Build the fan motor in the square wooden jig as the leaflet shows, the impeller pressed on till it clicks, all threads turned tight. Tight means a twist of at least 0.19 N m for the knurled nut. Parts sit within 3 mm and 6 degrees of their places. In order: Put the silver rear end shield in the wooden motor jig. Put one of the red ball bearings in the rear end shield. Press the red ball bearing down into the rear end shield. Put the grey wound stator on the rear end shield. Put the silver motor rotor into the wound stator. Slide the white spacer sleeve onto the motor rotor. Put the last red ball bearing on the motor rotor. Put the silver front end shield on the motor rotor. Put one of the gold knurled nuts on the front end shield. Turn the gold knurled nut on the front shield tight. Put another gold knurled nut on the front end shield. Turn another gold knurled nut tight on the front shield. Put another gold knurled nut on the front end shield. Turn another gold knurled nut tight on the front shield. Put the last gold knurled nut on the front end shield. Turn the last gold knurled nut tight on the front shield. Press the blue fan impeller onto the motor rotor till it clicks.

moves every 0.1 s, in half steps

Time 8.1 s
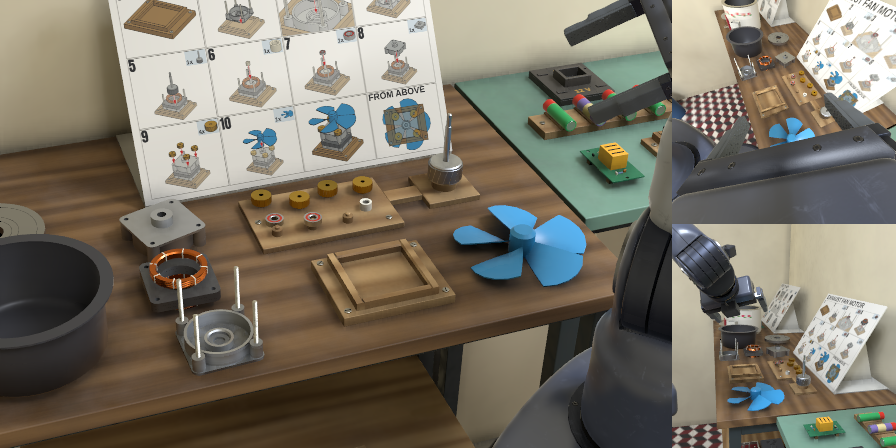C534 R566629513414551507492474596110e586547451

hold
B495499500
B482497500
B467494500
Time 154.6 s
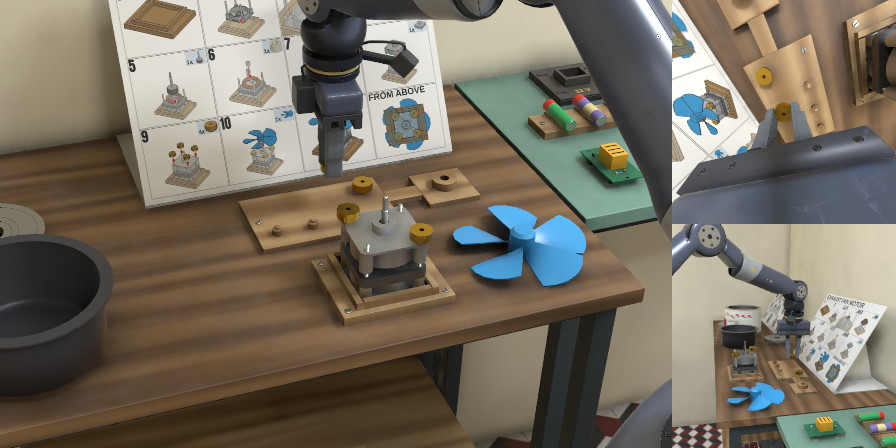C534 R503675541500600500532500405022e551582484

R515424426501410498500
R517436422501404498500
R516448420499402497500
R515454421499404497500
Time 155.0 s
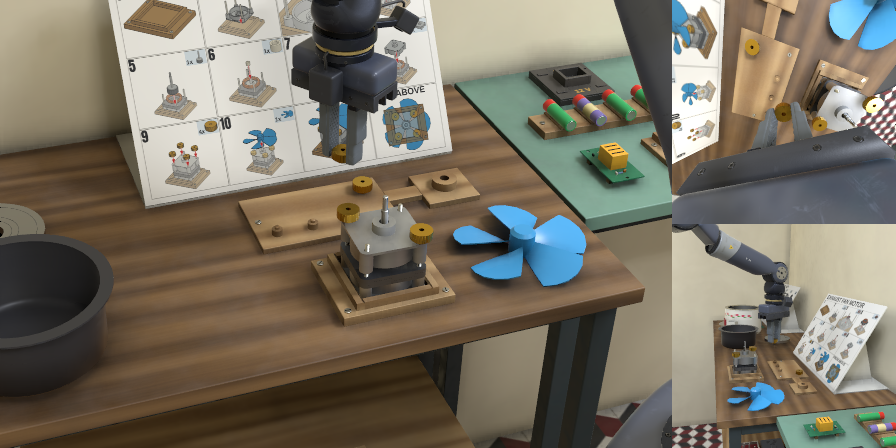C534 R506662524501600500587500450022e558567470

R517460418499404497500
R518466414498404499500
R520476410498406499500
R520488406498404499500
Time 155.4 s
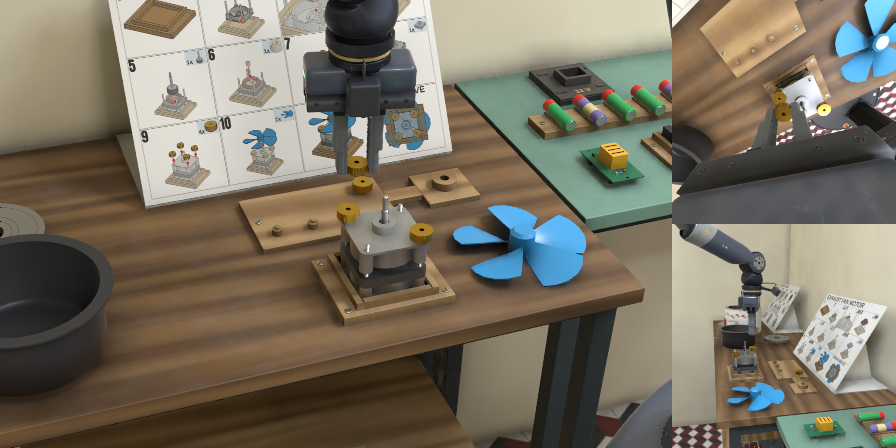C534 R510655505501600500598499521022e565557457

R517518416499410497500
R515546432498426499500
R508556462498456499500
R504550486500484500500
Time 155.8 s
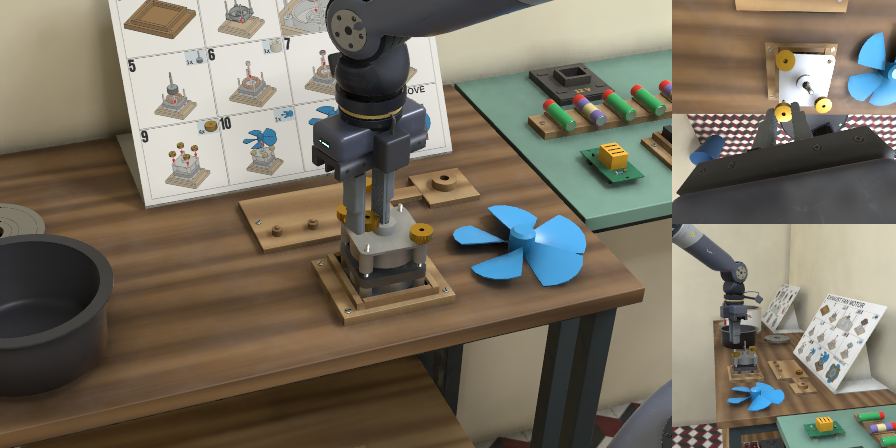C534 R512665493502600500579499562022e566555452

R500530500
hold
hold
hold
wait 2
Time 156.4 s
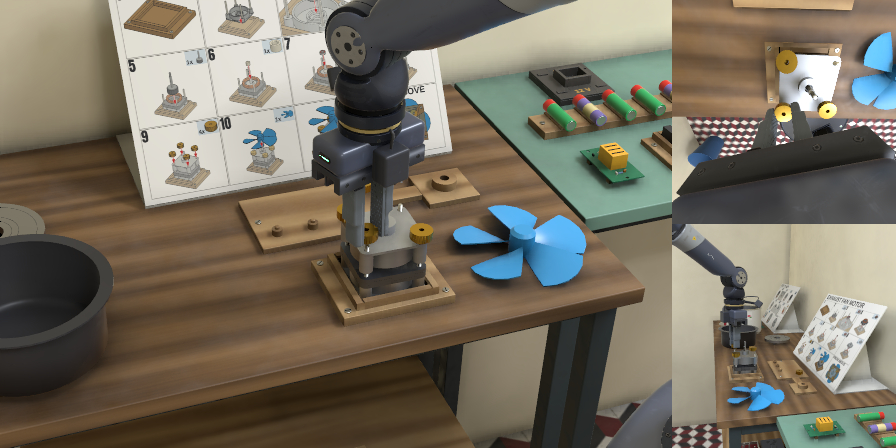C534 R512668493502600500579499561022e564556453

hold
R503500499
R503502499498498499500
R502506501
R502510501
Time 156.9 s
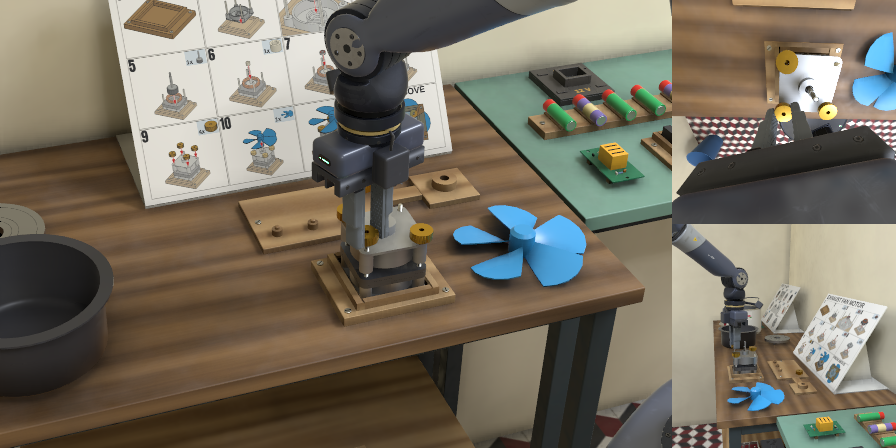C534 R512669493502600499578499562022e564556454

R503510499
R503508499
R502506501
hold
R500502500
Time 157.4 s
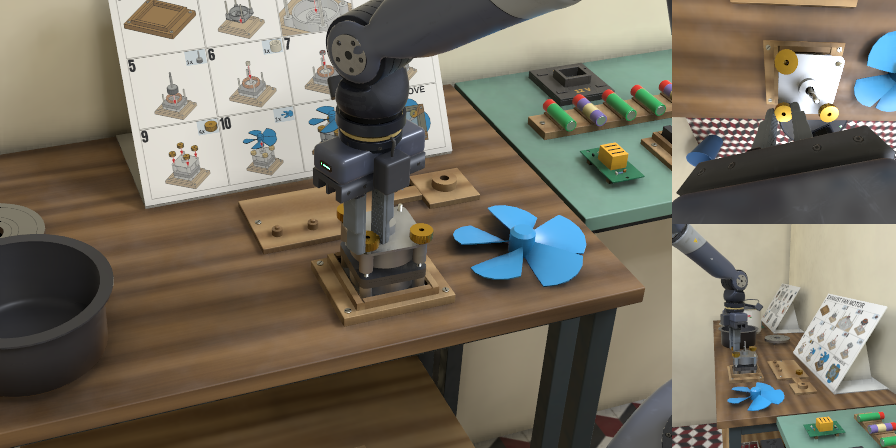C534 R513670493502600499578499562022e563557454

hold
R500502500500512500500
R500502500503556499500
R500502500503598499500
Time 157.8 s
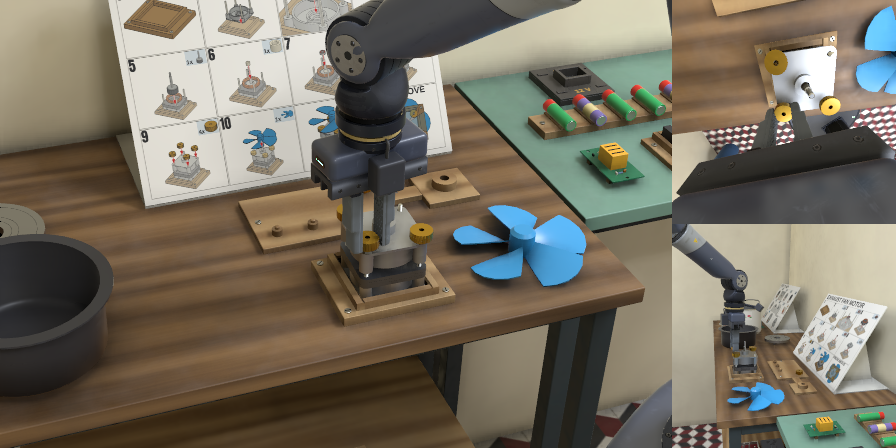C534 R513670493502600499593498538022e563557454

R500502500503614499500
R502502501503618499500
R502502501503618499500
R502502501503620499500
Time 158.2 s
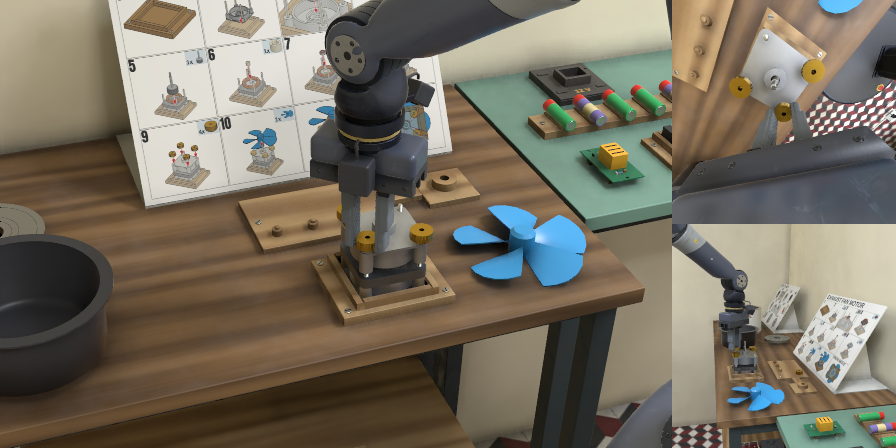C534 R512670493502600499588498452022e563557454

R502502501503620499500
R502502501503618499500
R502502501502620501500
R502502501502618501500
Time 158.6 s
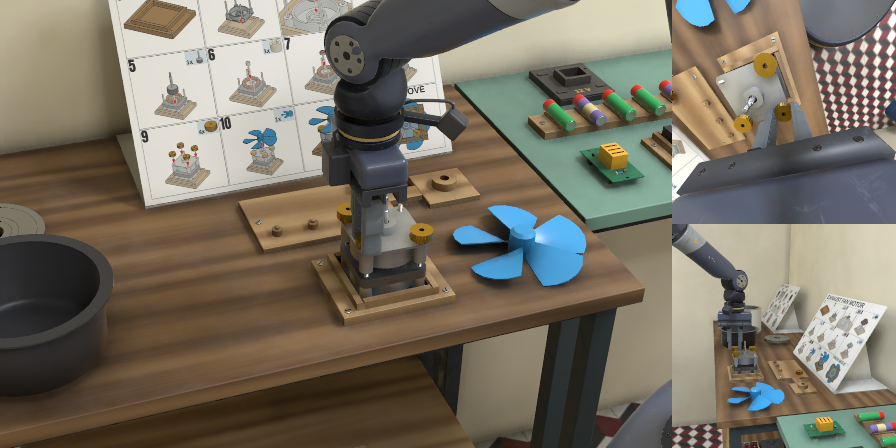C534 R512670493502600500519499402022e563557454

R503502499503616499500
R503502499503620499500
R503502499502618501500
R503502499502618501500
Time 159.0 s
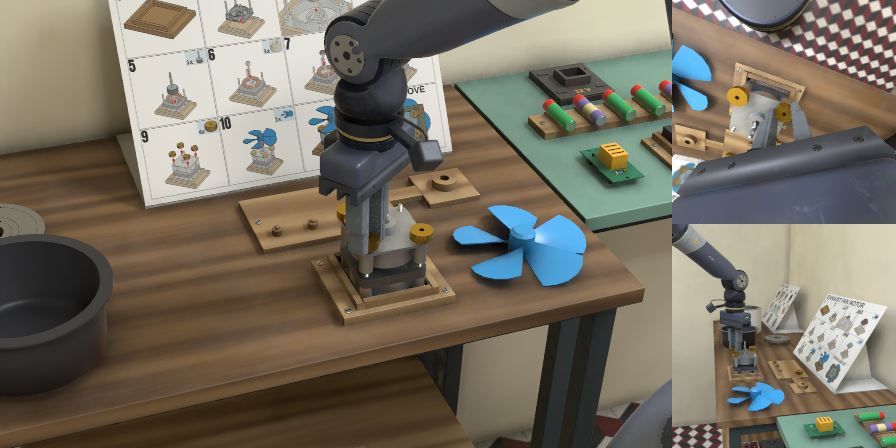C534 R512670493502600500436501423022e563557454

R503502499502620501500
R503502499501620498500
R503502499501620498500
R501502498503620499500
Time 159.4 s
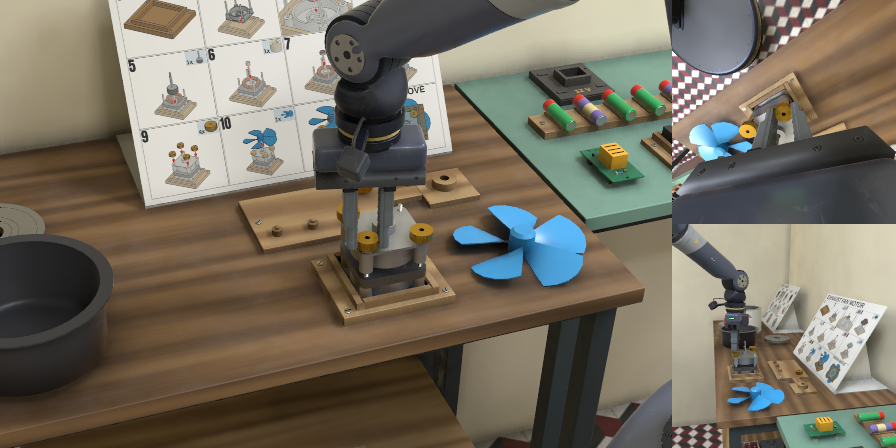C534 R513670494502600499400502502022e563557454

R501502498503620499500
R501502498502620501500
R501502498502618501500
R498502499503620499500
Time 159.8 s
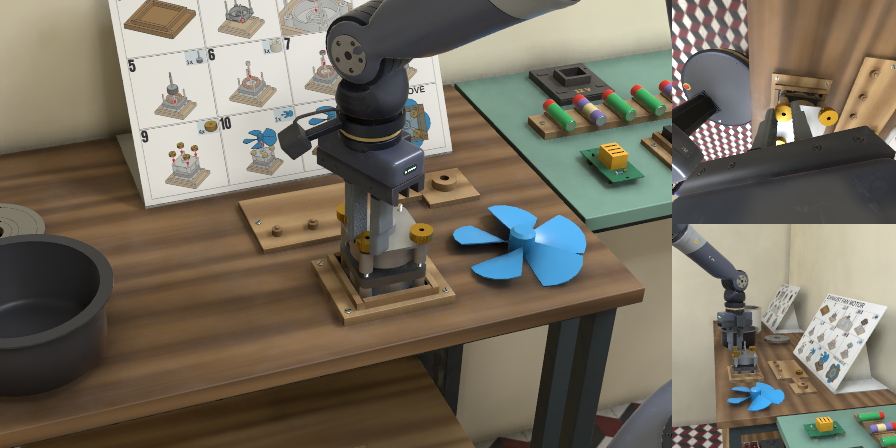C534 R513670493502600499440502580022e563557454

R498502499503616499500
R498502499502618501500
R498502499502618501500
R498502499502596501510
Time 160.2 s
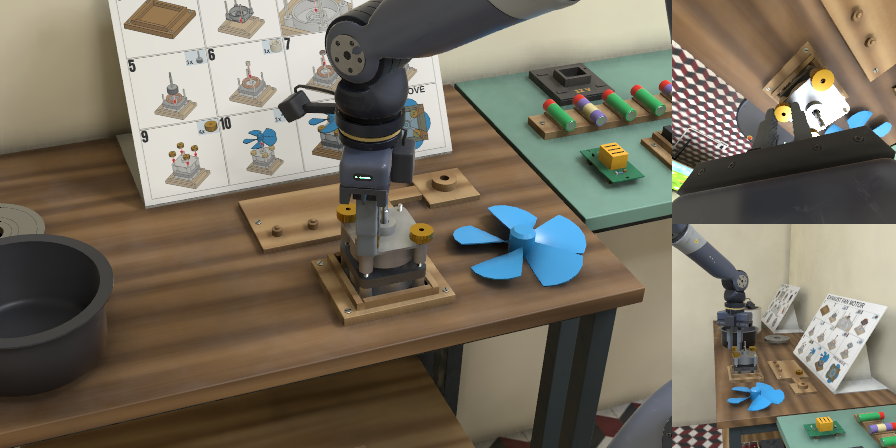C534 R513670493502600499522501598022e563557455

R497502501502508501508
R499502502500426500500
R502500501500390500500
R503498499499382502500
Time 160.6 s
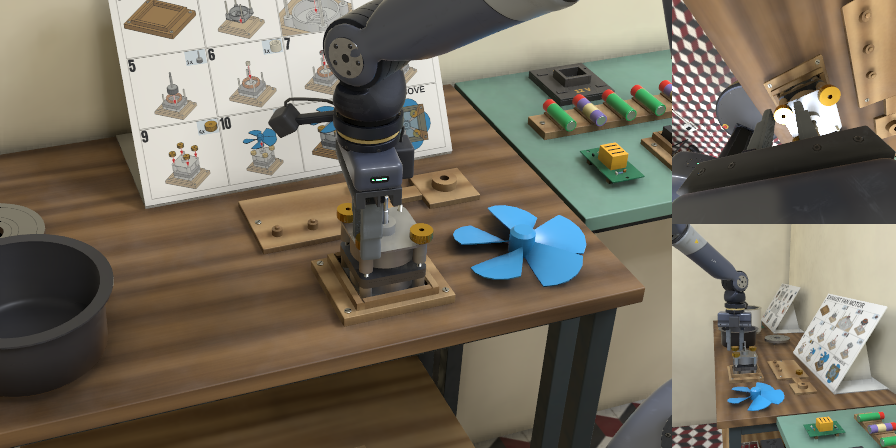C534 R512671493502600500471501596030e562557455

R503498499497380501500
R502498501498382499500
R500500500498382499500
R500500500497384501500
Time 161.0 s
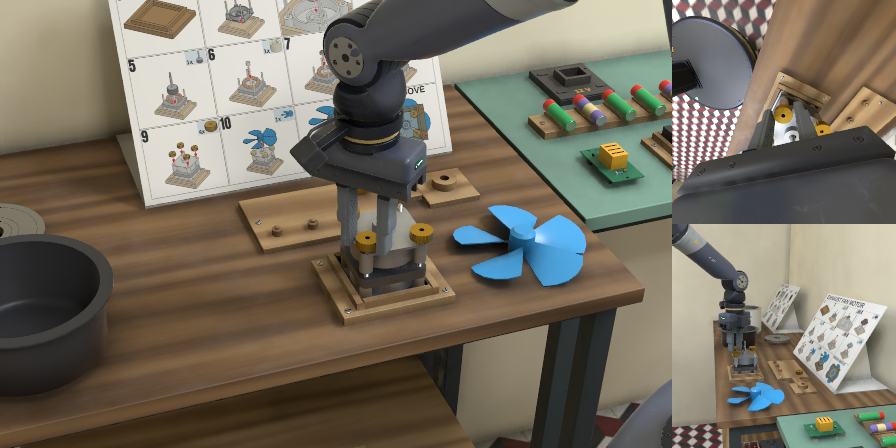C534 R512671493502600499407502536030e562557454

R502500501497384501500
R503498499500384500500
R503498499500382500500
R502498501498382499500
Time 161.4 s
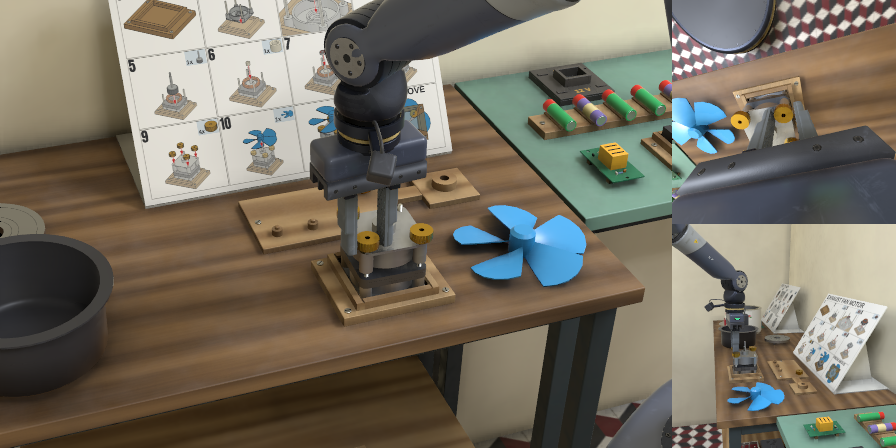C534 R513671493502600500414502450030e563557454

R502500501498384499500
R501500498497384501500
R501498498497382501500
R502498501498382499500
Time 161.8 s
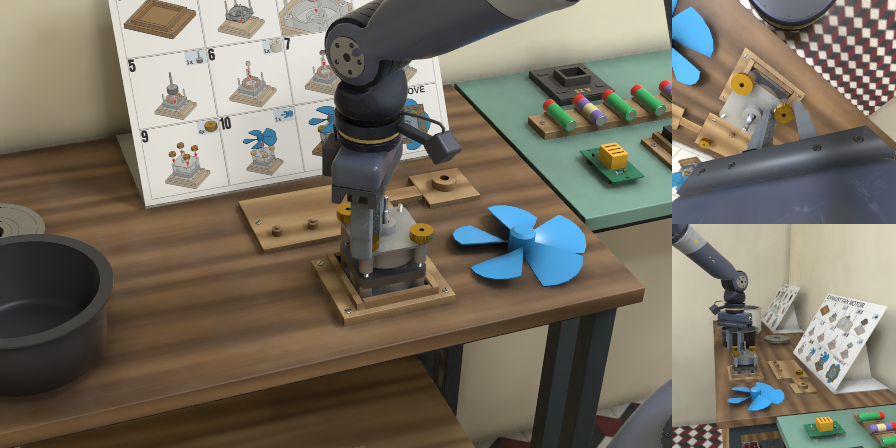C534 R512671493502600499484500401030e563557454

R502500501498382499500
R500500500498384499500
R502498501499384502500
R503498499499384502500
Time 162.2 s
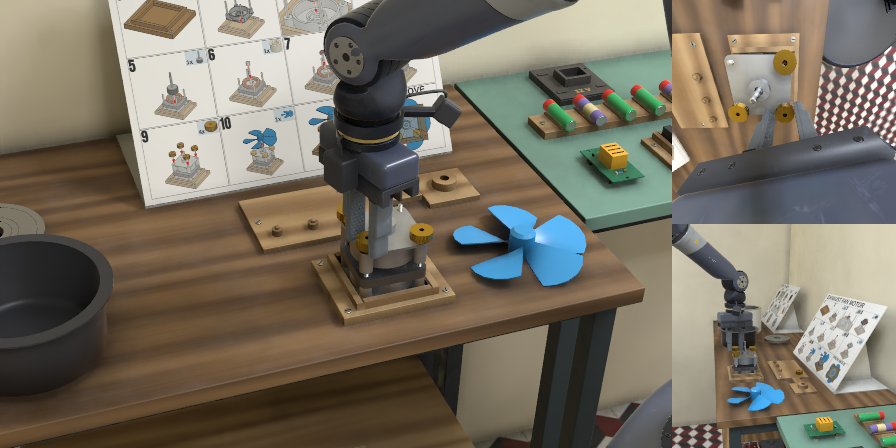C534 R513671494502600499567498426030e563557455

R503500499498384499500
R500500500498382499500
R500498500497384501500
R503498499499382502500
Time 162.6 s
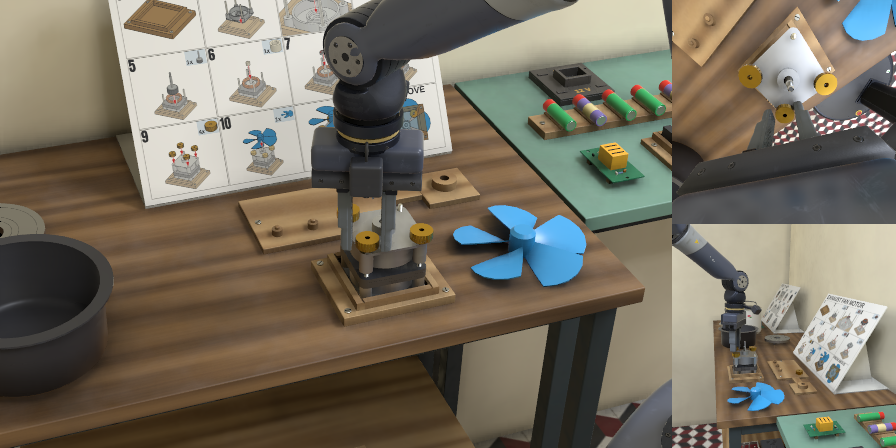C534 R512671493502600499600498505030e562557455

R502500501499384502500
R502500501498394499500
R502498501500436500500
R501498498500480500500
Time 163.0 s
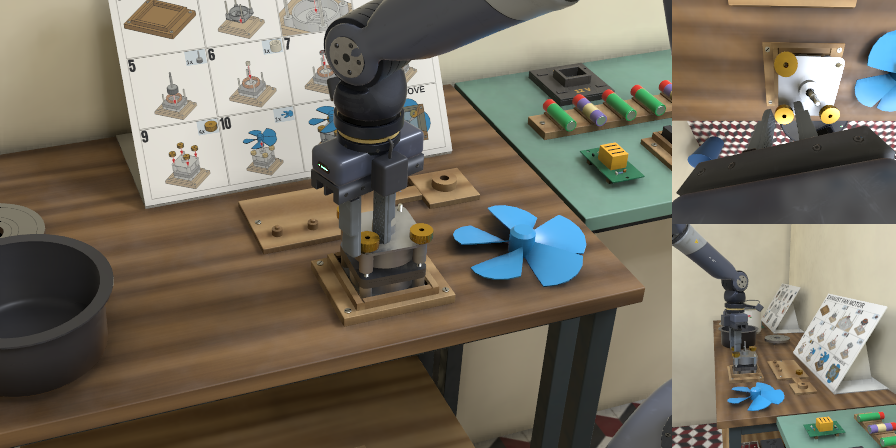C534 R512671493502600500579499562030e563557454

hold
R502500501500500500500
hold
R502498501500512500470
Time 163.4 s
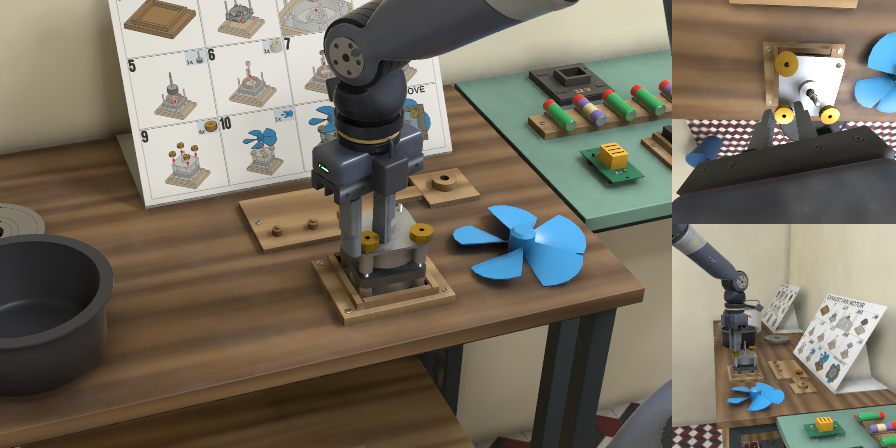C534 R513671493502600499579498561029e562557455

R501498498502554501500
R501500498502596501500
R501500498502614501500
R501500498502618501500
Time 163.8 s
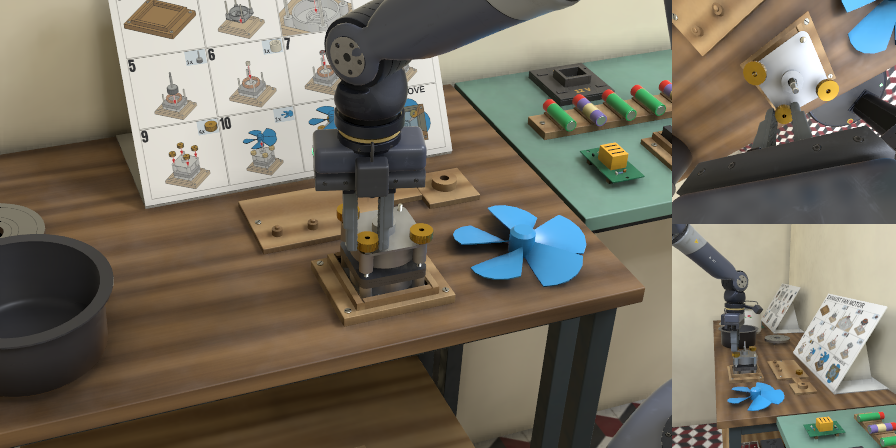C534 R513671494502600500600498495022e563557454

R501500498502620501500
R501500498500618500500
R500500500502620501500
R498500499503616499500
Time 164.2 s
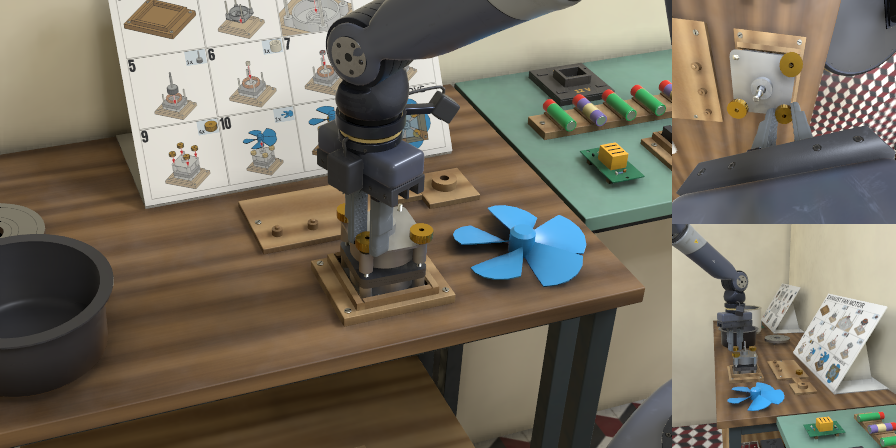C534 R513671493502600500558498419022e563557454

R498500499503618499500
R498500499502616501500
R498500499502616501500
R497500501502618501500
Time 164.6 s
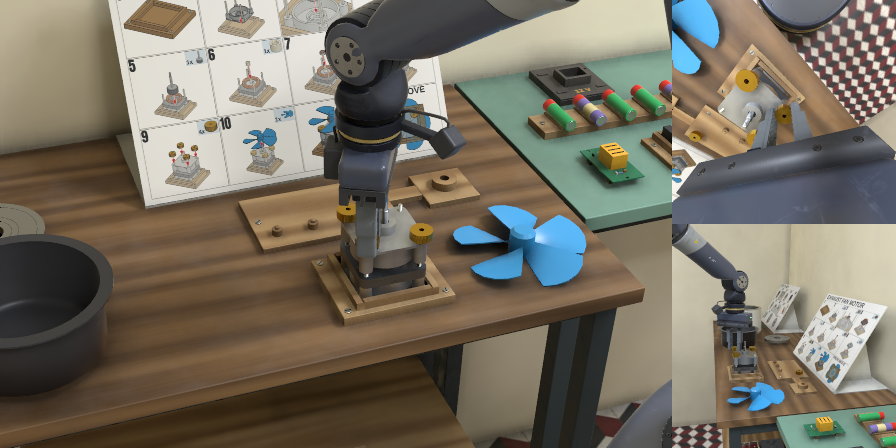C534 R513671493503600499475500403022e563557455

R497500501504616502500
R497500501504620500500
R499500502504618500500
R499500502504618502500
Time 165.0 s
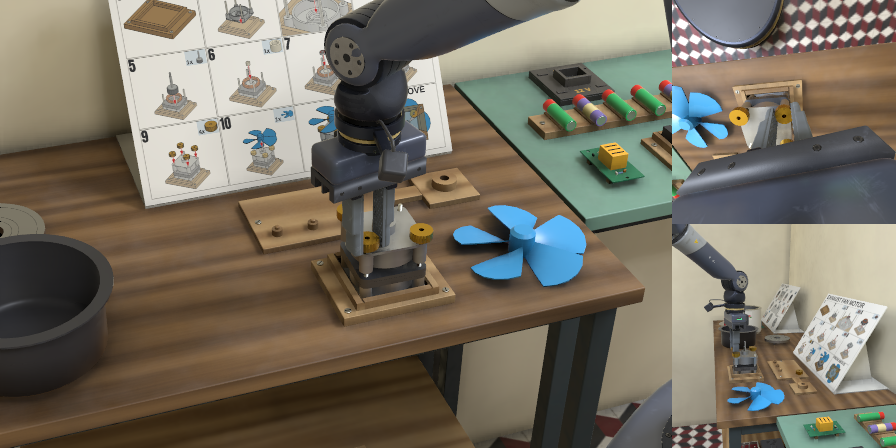C534 R513671493502600499409502459022e563557455

R499500502504620502500
R499500502503618499500
R499500502503616499500
R501500503503620499500
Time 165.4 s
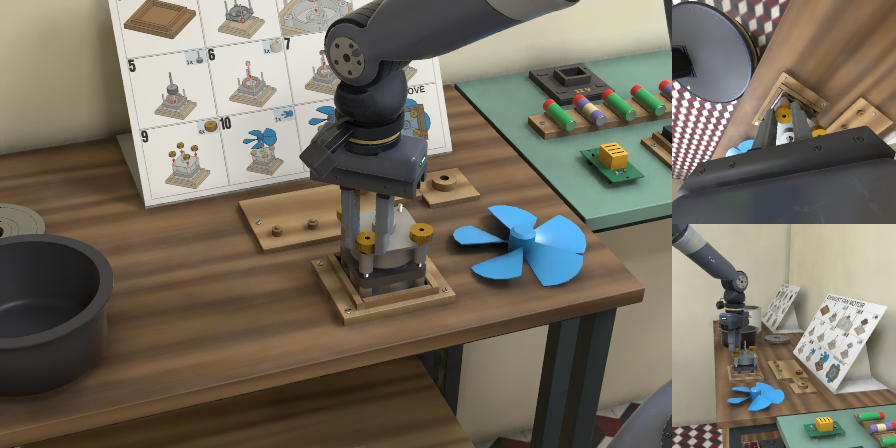C534 R512671493502600499411502545022e563557455

R501500503503620499500
R501500503503616499500
R502500501503616499500
R502500501503620499500
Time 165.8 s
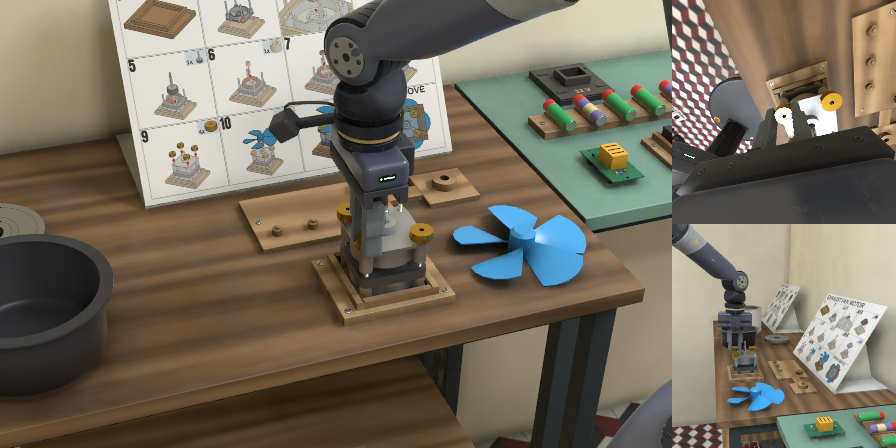C534 R512671493502600499479502598022e562557455

R502500501503616499500
R502500501503596499510
R502500501503510499508
R502500501500424500500
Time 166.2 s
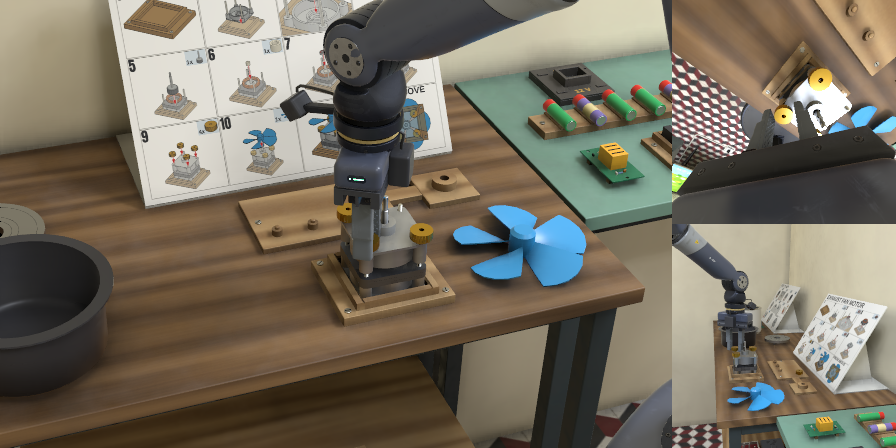C534 R512671493502600499512500599030e562557455

R503498499500388500500
R503498499499384502500
R500498500497382501500
R502500501498382499500
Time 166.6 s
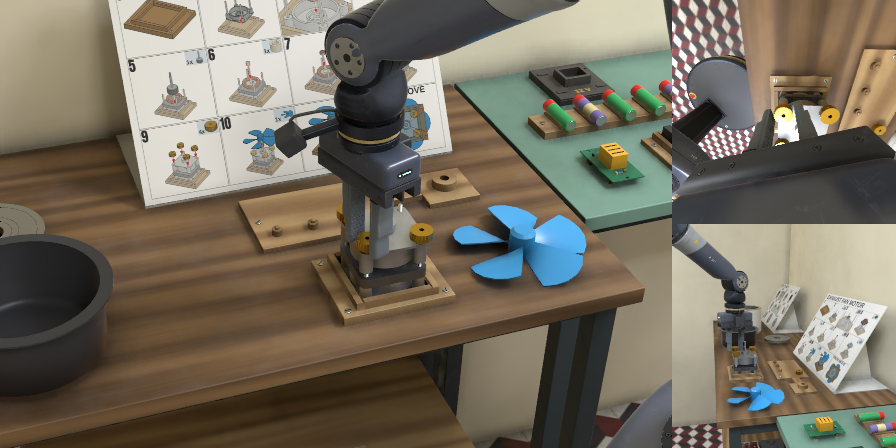C534 R512671493502600499431502572030e563557455

R502500501498384499500
R501498498498384499500
R500498500497384501500
R502498501497384501500
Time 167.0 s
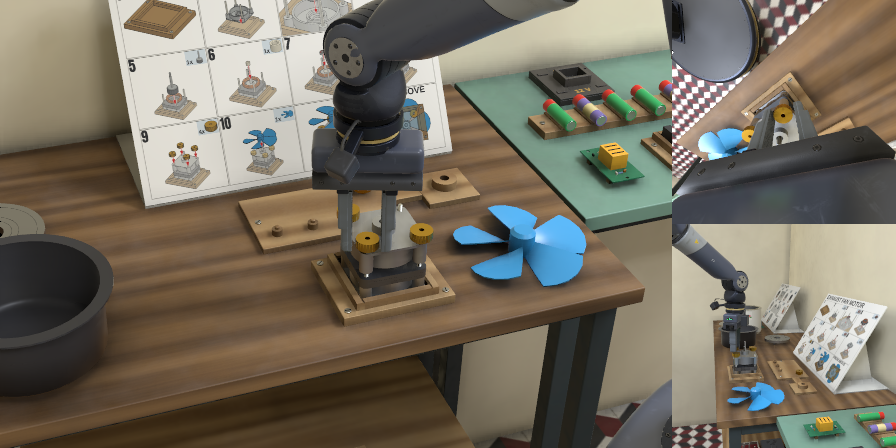C534 R512671493502600499400502492030e562557455

R502500501499382502500
R503500499500382500500
R503498499498384499500
R500498500498384499500
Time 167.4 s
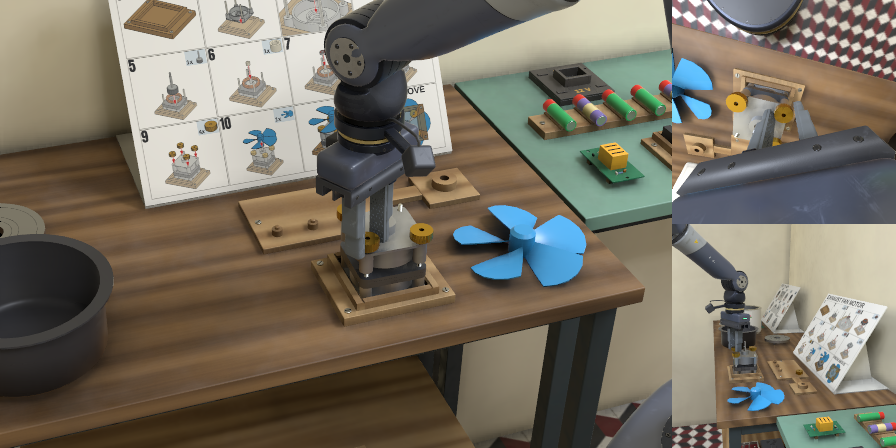C534 R513671493502600499445501417030e563557454

R500500500498384499500
R503500499498384499500
R503498499497382501500
R502498501497384501500
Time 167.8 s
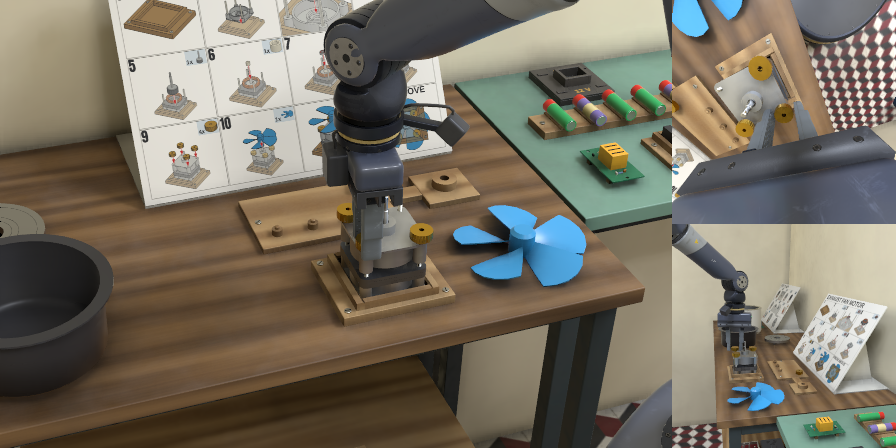C534 R513671493502600499530499404030e562557455

R502500501500384500500
R500500500500384500500
R501498498497384501500
R503498499497380501500
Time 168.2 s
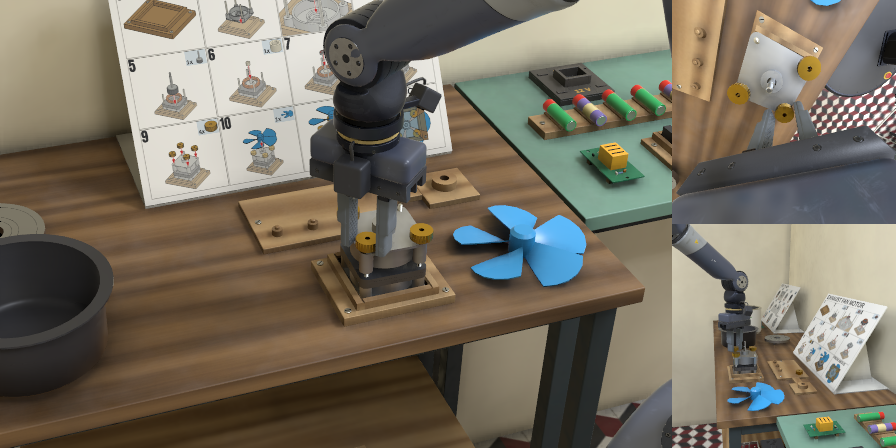C534 R512671493502600499593498463030e562557455

R502498501498382499500
R502500501500384500500
R500500500499384502500
R503498499497394501500
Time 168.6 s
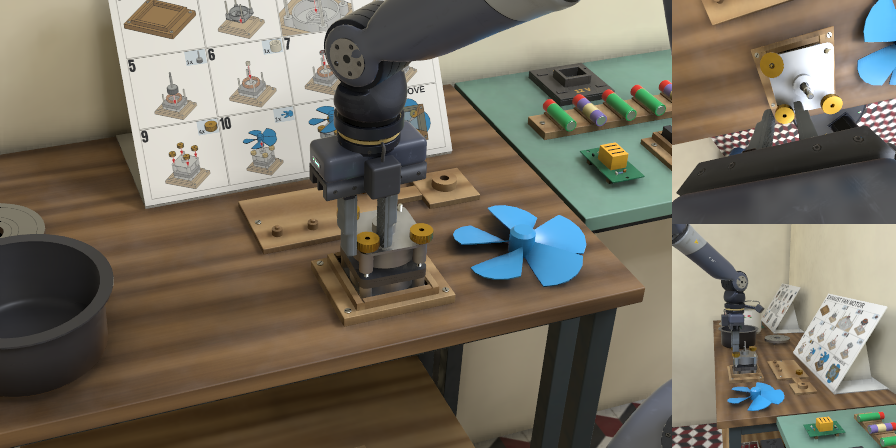C534 R512671493502600499588499548030e562557455

R502498501498438499500
R502500501500480500500
hold
hold
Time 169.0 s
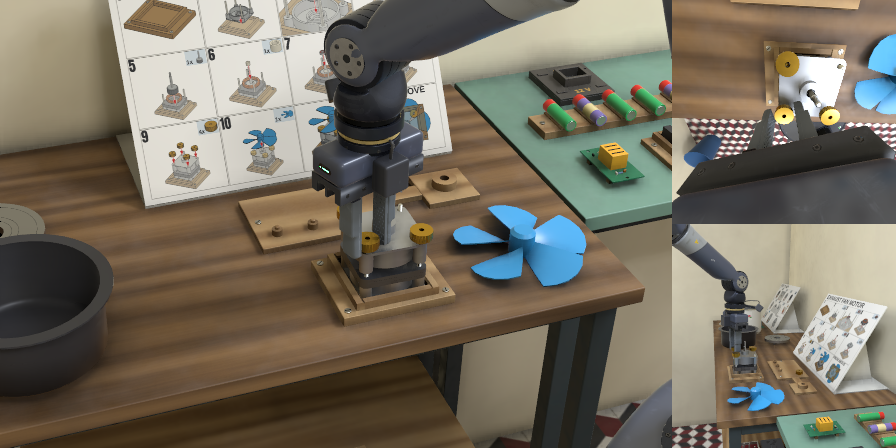C534 R513671493502600499578499563030e562557455

R500498500502550501470
R500498500502600501500
R503498499500614500500
R501500498500618500500
